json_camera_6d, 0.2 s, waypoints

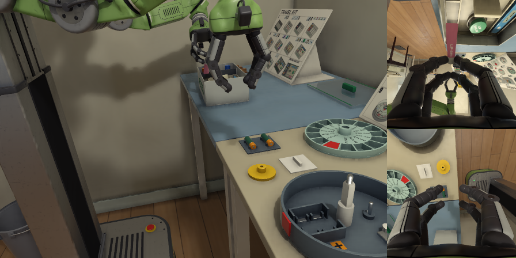R 87 -94 550, 11 90 41, -99 13 -3, 30, tips 19 -23 147, 18 23 147, -18 23 146, -18 -23 147. L 45 -250 971, 13 89 -43, 99 -13 4, 8, tips 19 11 146, 18 -13 146, -18 -6 145, -18 4 145. Base. Camera 1147, -11 -90 -41
{"right": {"position": [0.087, -0.094, 0.550], "rotation": [0.082, 0.407, -0.910, -0.991, 0.132, -0.030], "gripper": 0.030, "thumb": [0.019, -0.023, 0.147], "index": [0.018, 0.023, 0.147], "middle": [-0.018, 0.023, 0.146], "ring": [-0.018, -0.023, 0.147]}, "left": {"position": [0.045, -0.250, 0.971], "rotation": [0.022, 0.434, 0.901, 0.991, -0.126, 0.037], "gripper": 0.008, "thumb": [0.019, 0.011, 0.146], "index": [0.018, -0.013, 0.146], "middle": [-0.018, -0.006, 0.145], "ring": [-0.018, 0.004, 0.145]}, "base": [0.000, 0.000, 0.000]}

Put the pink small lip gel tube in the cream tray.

{"right": {"position": [0.086, -0.094, 0.550], "rotation": [0.082, 0.407, -0.910, -0.991, 0.131, -0.031], "gripper": 0.031, "thumb": [0.019, -0.023, 0.147], "index": [0.018, 0.023, 0.147], "middle": [-0.018, 0.024, 0.146], "ring": [-0.018, -0.024, 0.147]}, "left": {"position": [0.044, -0.250, 0.968], "rotation": [0.034, 0.439, 0.898, 0.993, -0.119, 0.020], "gripper": 0.000, "thumb": [0.019, -0.003, 0.139], "index": [0.018, 0.008, 0.135], "middle": [-0.018, 0.013, 0.135], "ring": [-0.018, -0.016, 0.134]}, "base": [0.000, 0.000, 0.000]}
